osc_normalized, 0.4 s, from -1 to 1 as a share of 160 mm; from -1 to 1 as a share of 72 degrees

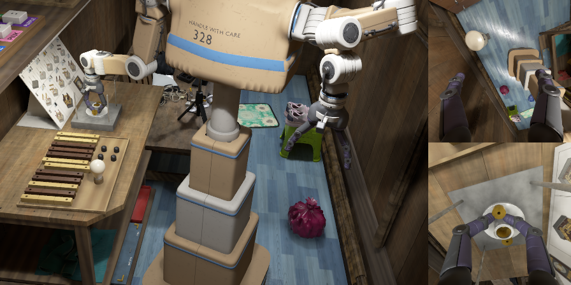R -30 -599 66, -1 0 -100, 7 -100 0, 13, tips 0 -16 145, 0 13 145. L 400 393 467, 0 0 -100, 0 -100 0, 126, tips 0 75 146, 0 -74 147. Base. Camera 1339 476 1113, -77 -29 -57, -40 91 7

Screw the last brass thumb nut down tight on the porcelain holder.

[0.002, -0.002, 0.000, 0.000, 0.000, 0.000, 0.44, 0.000, -0.055, 0.002, 0.000, 0.068, 0.006, 0.000, 0.000, 0.000, 0.000, 0.000, 0.000, -1.00, 0.000, 0.000, 0.000, 0.000, 0.000, 0.000, 0.000, 0.000, 0.000]
